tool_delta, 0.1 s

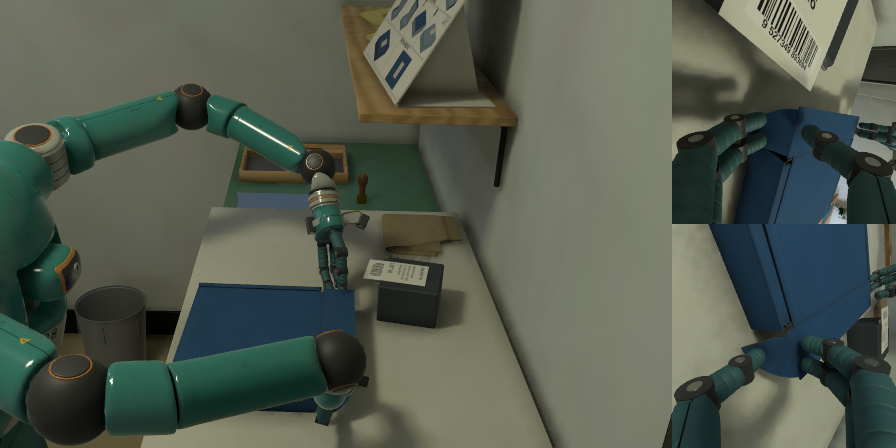R 20 703 913, 0 71 71, 25 -69 68, 34, tips 0 -27 146, 12 25 147, -12 24 147. L 31 702 1219, 20 70 -68, 19 -71 -68, 33, tips 0 25 146, 12 -25 147, -12 -24 147. Base. Camera 765, 2 43 90, 100 -4 0

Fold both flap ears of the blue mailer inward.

R499502502500500500499t500501500i500500500m500500500 L500501503500500500501t500500500i500500500m500499501
